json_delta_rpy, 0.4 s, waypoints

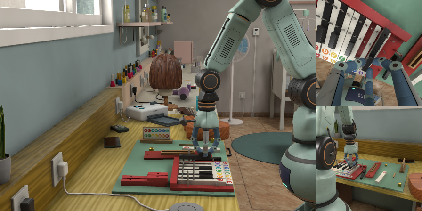R 326 80 77, 1 2 -100, -3 -100 -2, 18, tips 0 -18 146, 15 8 146, -14 9 145. Base. Camera 371 1483 521, 8 -98 -20, -100 -8 -1

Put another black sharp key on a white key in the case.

{"arm": {"position": {"x": -0.4, "y": -0.1, "z": -8.7}, "rotation": {"roll": 0.1, "pitch": 0.0, "yaw": 0.0}, "grip": 0.02, "thumb": {"thumb_x": 0.0, "thumb_y": 5.2, "thumb_z": -1.9}, "index": {"index_x": -1.4, "index_y": -3.8, "index_z": -1.4}, "middle": {"middle_x": 0.9, "middle_y": -2.9, "middle_z": -1.0}}}
